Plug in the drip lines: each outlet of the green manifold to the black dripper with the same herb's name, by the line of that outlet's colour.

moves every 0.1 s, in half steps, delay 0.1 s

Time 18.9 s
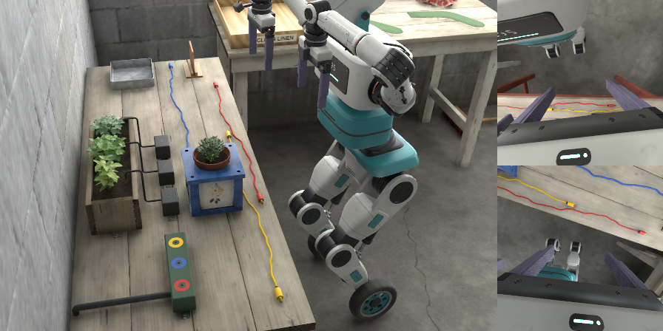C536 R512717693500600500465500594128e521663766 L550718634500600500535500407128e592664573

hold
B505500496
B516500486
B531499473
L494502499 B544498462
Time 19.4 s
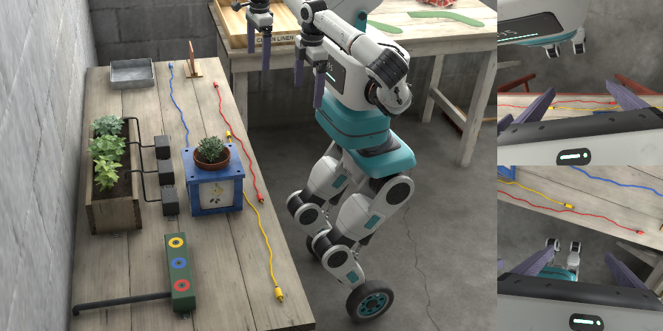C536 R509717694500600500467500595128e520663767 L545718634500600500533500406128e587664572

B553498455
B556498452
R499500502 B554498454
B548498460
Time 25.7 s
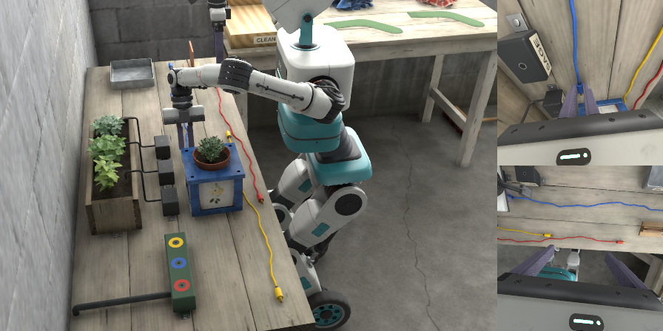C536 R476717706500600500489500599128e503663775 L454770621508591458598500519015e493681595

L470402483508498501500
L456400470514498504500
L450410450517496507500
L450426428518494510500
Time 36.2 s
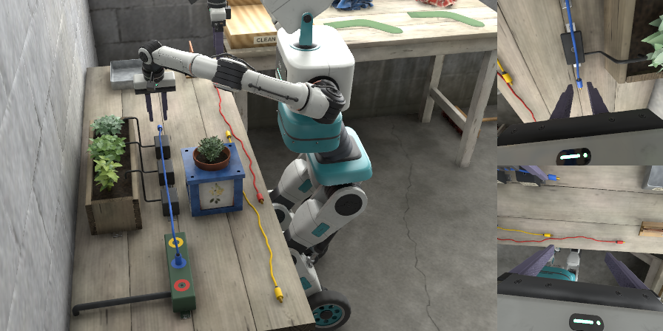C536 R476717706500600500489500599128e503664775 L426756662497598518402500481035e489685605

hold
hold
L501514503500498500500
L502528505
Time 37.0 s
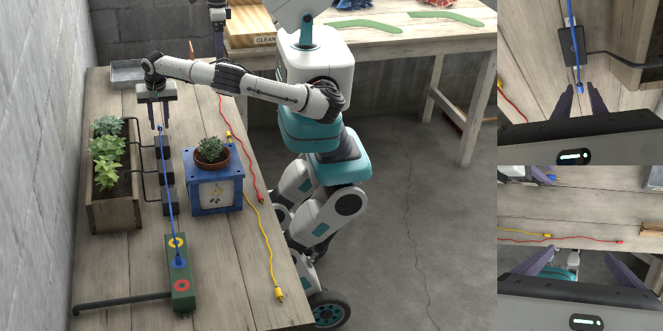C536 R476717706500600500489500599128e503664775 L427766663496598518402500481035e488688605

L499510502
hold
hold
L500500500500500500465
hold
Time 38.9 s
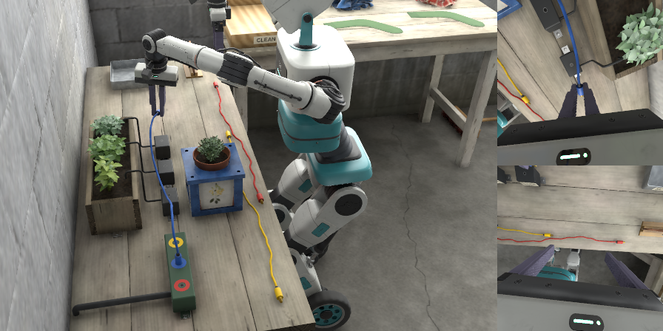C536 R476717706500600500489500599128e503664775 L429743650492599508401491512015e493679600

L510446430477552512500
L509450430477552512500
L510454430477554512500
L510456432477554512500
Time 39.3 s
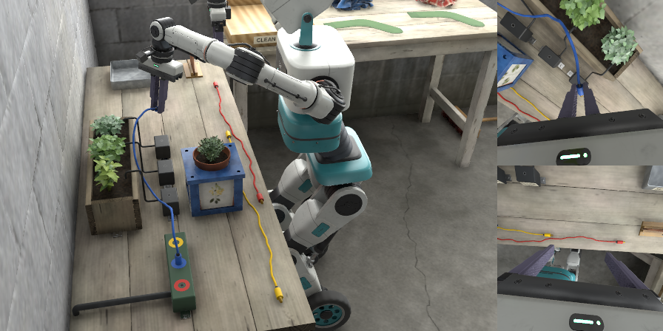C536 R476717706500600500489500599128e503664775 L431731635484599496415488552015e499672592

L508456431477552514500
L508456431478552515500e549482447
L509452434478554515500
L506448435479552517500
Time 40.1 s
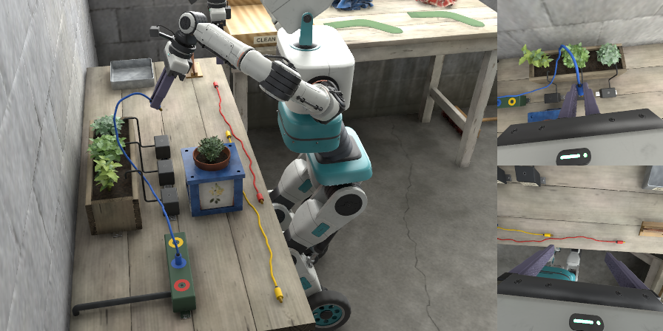C536 R476717706500600500489500599128e503664775 L434709605451587494482497598015e521670566

L511482409504546521500
L513500405506546520500
L514514408509548519500
L514524412511548520500
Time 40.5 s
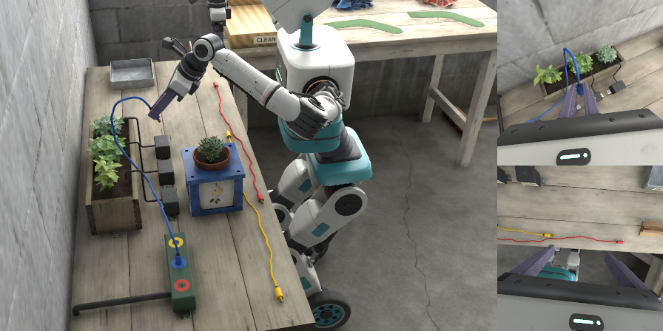C536 R476717706500600500489500599128e503664775 L436707584439578517518493598015e537686548

L515532424511550520500
L515540435512552518500
L514550452514554519500
L512556468513554521500e493522497
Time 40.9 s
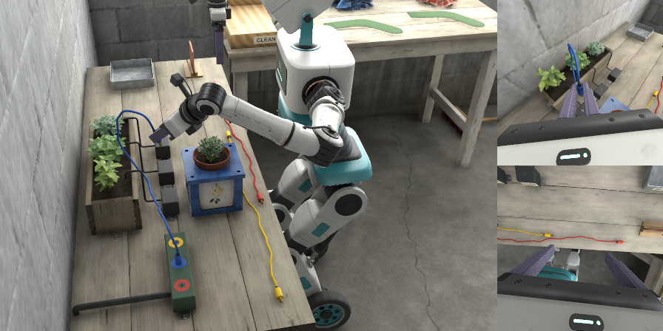C536 R476717706500600500489500599128e503664775 L440714568442566548555489583015e547701541

L511564485512554523500e478516501
L511570500512554523500
L510582511511552520500
L510588517510548517500
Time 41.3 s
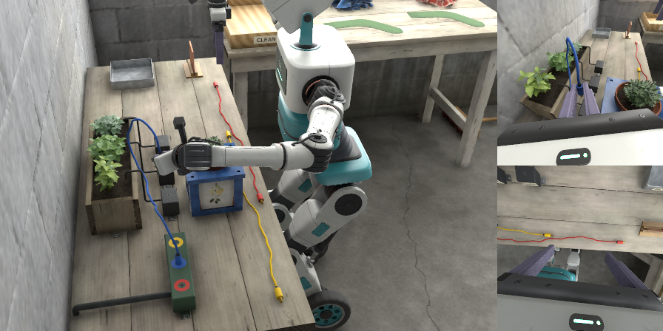C536 R476717706500600500489500599128e503663775 L442730566458551575585493552015e542706541

L509588519509536515500
L509582519504524511500
L507564514502514505500
L504542506
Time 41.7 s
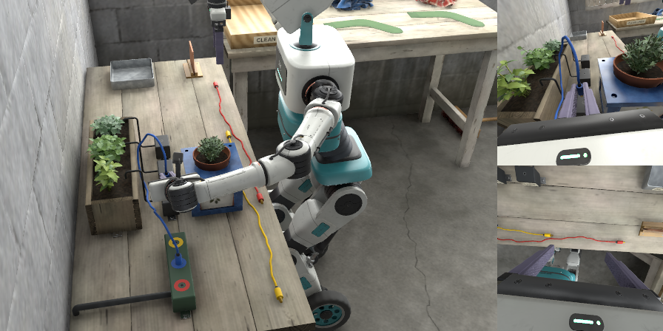C536 R476717706500600500489500599128e503663775 L444746569472543586595499531015e531713544

L501520503500502500500
hold
hold
hold
L501504498502500501500
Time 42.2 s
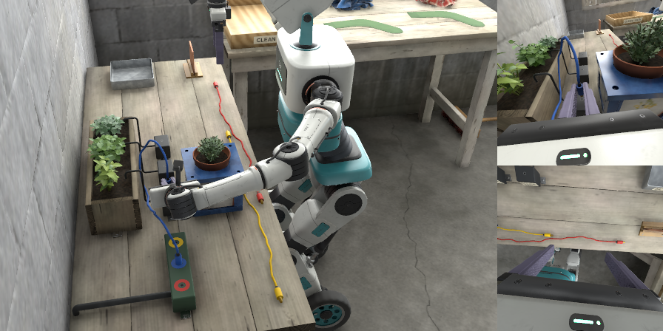C536 R476717706500600500489500599128e503663775 L445752570475542587596499528015e529716545

L501508498503500503500
L501510498503500503500
L501512498504500502500
L500512500
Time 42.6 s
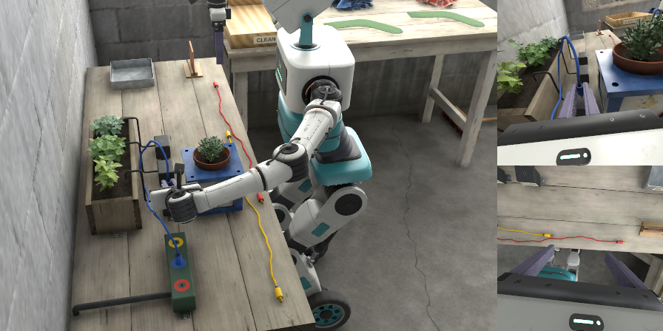C536 R476717706500600500489500599128e503663775 L445754570474541588596500528015e529717545

L500514500
L500516500
L500518500
L500524500496500498500
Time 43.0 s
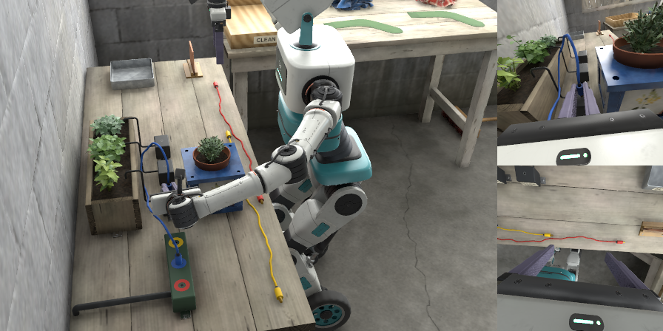C536 R476717706500600500489500599128e503663775 L445756570474539588596501528015e528718545

L501530498
L502530496493500497500
L502536496491498496500e499496497
L502542494490498493500
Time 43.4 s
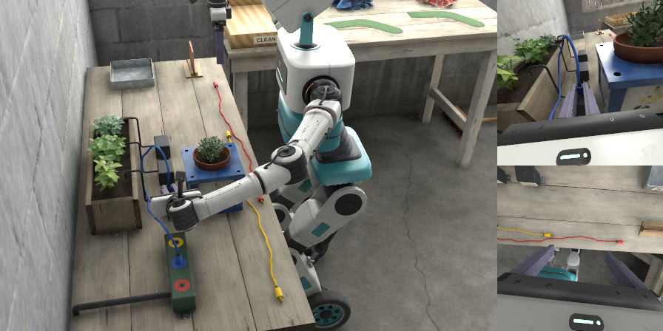C536 R477717706500600500489500599128e503663775 L445758570474539588596502528015e528719545

L502540494492500494500
L502538494
hold
hold
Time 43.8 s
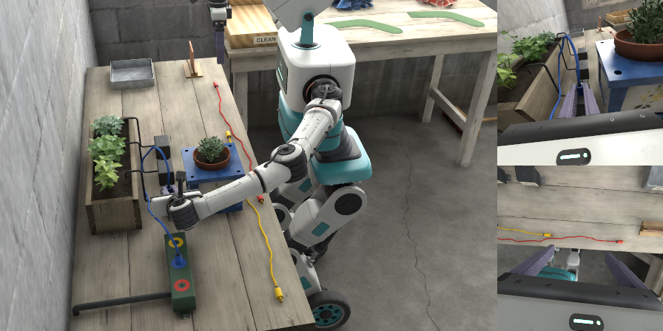C536 R477717706500600500489500599128e503663775 L445760571473541587596502528015e528718545

L502526494495500496500
L502514494500500496500
L502502494502500496500
L502492494501500498500
L502490494
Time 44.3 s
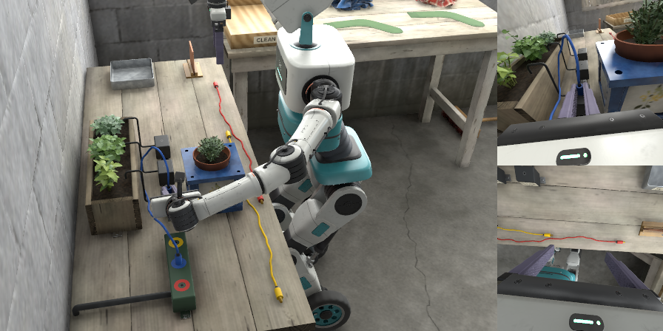C536 R476718706500600500489500599128e503663775 L445760571474540588596500528015e528719545

hold
hold
L502494494502500501520
L502498494
L502500494
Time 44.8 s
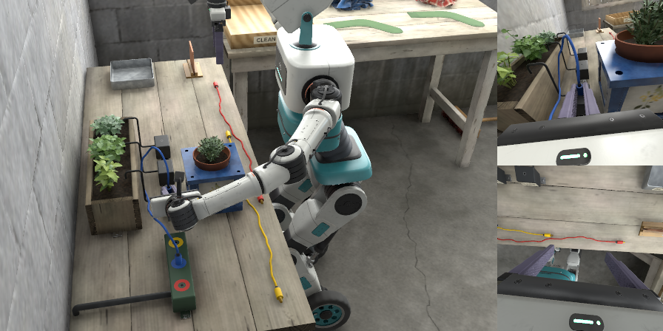C536 R476717706500600500489500599128e503663775 L445760571474540588596500528015e528718545

hold
hold
hold
hold
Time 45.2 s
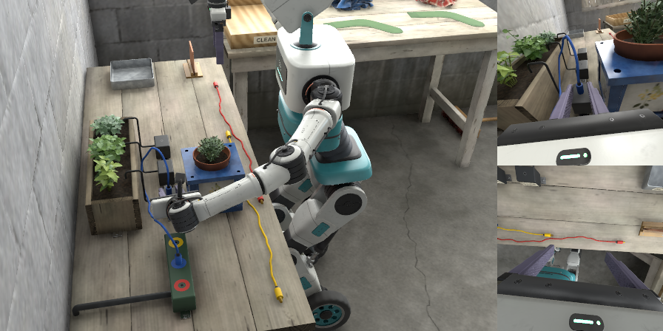C536 R476717706500600500489500599128e503663775 L445760570474540588596500528035e527719545

hold
hold
L505494485498498499500
L511486465494498498500
L515482441488498497500
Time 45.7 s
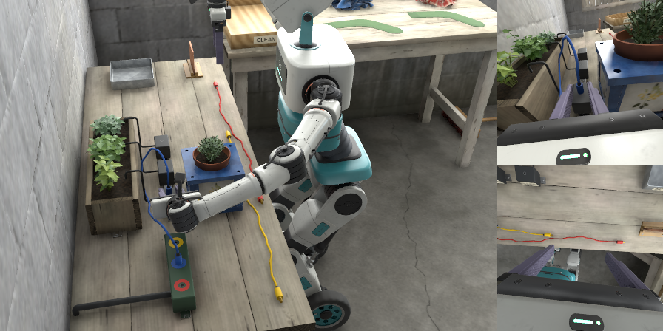C536 R476717706500600500489500599128e503663775 L445759569474540588596500528035e528718545

L520484424479498493500
L527486412468496488500
L533490410457496484500
L540494417449498482500
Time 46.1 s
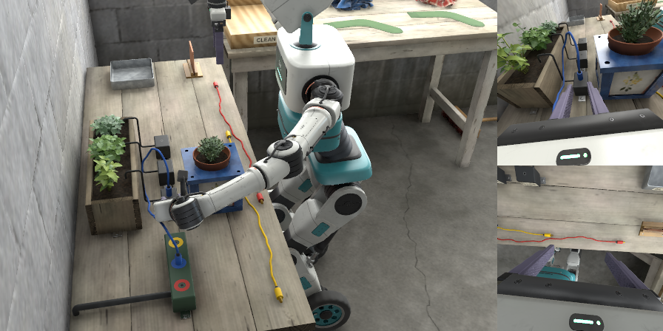C536 R476717706500600500489500599128e503663775 L450755553474555580595500531035e525714546

L548496434447500481500
L559496460450504485500e571456476
L567496486455508487500
L569496508465510491500
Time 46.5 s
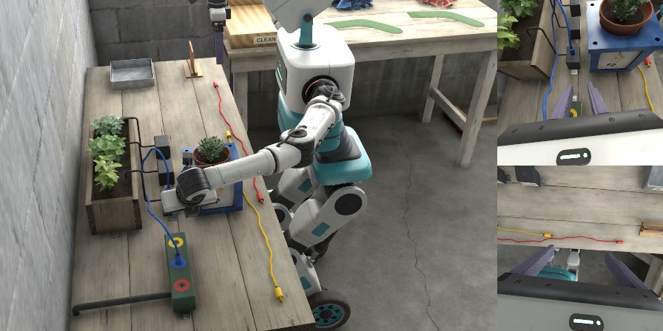C536 R476718706500600500489500599128e503663775 L460754538483583553595500531035e535704543

L565494526475512493500
L554496532485512495500
L536496527493510497500
L519496517
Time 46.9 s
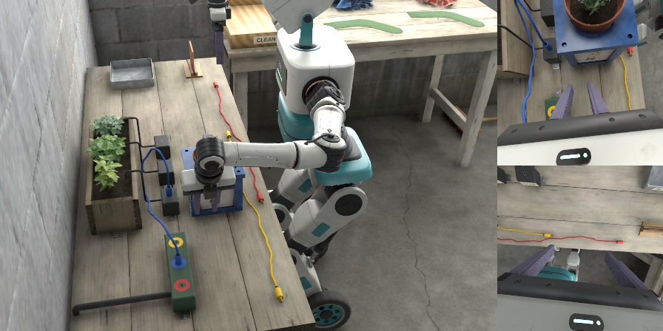C536 R476717706500600500489500599128e503664775 L474753542491593535597501523035e551706539

L508498508501504498500
L501500503
hold
hold
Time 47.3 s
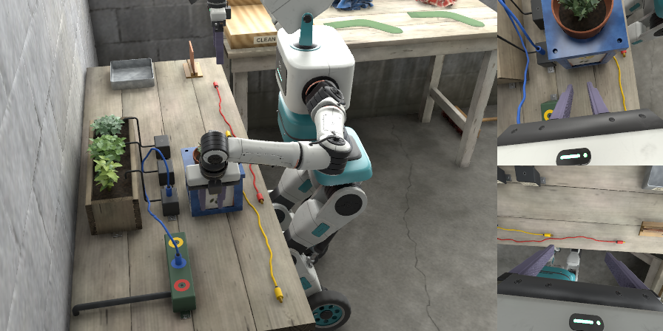C536 R476717706500600500489500599128e503664775 L477753544493594534598500520035e553706539

B494500504
B481500514
B467499525
L507498499 B460499531
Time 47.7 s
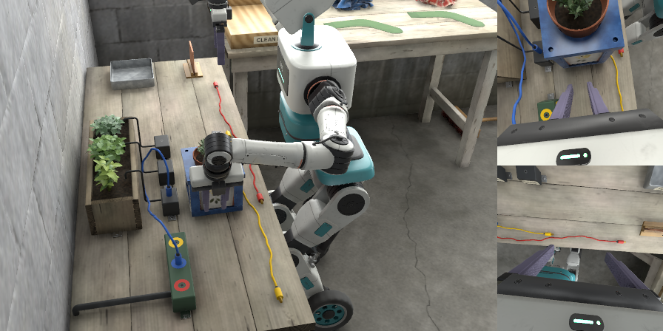C536 R478718705501600500487500599128e505664774 L482753543493594534598500522035e558706539

R503498499 B462499529
B474500519
R496502500
hold
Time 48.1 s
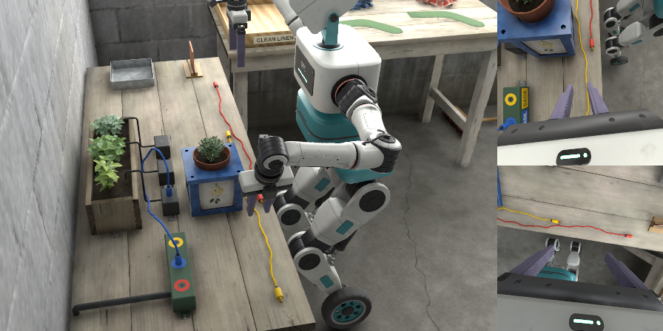C536 R493717700500600500479500598128e512664771 L510752539489594533595501530035e585707542

hold
R502500501
L502498501
hold
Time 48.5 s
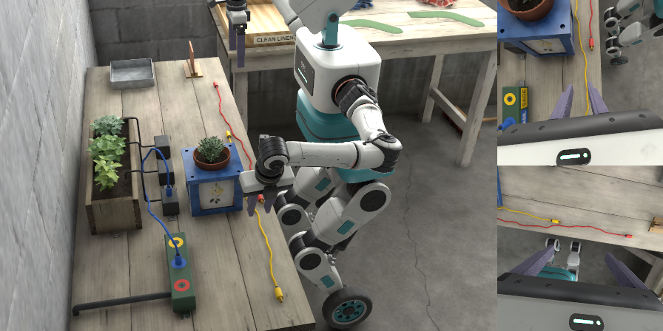C536 R492717700500600500479500598128e512664771 L509753539489594533595500530035e585706541

hold
hold
R496508509500500500460 L512502514496500500500
R491518520500502500460 L524504530489502500500
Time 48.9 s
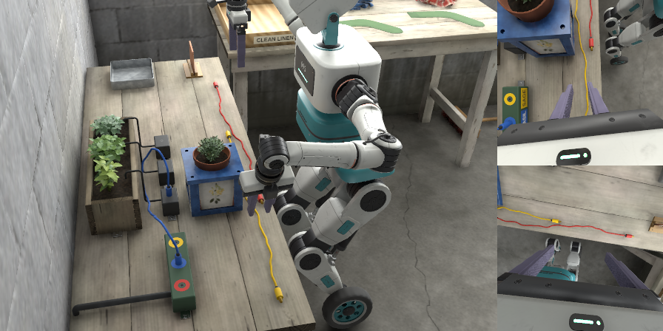C536 R492717700500600500479500598128e512664771 L509752539489594533595500530035e585706541

R486532538501512503460 L534504552483504499500
R480542550504524506500 L540506569477504497500
R474546561509538510500e516516538 L534506578471504496500
R472548564510550513460e521512533 L527506579467506496500
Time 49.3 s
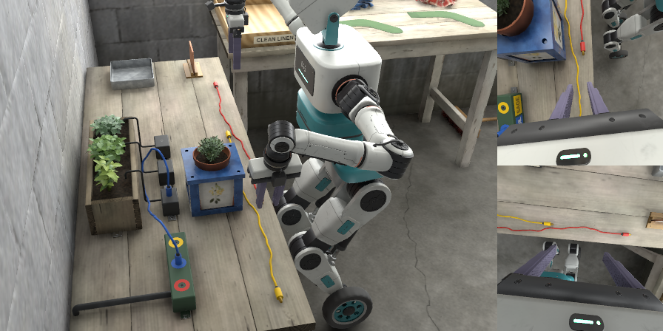C536 R489724707498600501488499599107e513668777 L516754550491597521596503528035e593712542

R474544561509556515460e518510529 L518506573468506497500
R475542559511556516468e515508522 L509506565471506496500
R476540555511556516500e511506516 L501506557474506495500
R477538553511556516500e504508511 L497508553476506496500
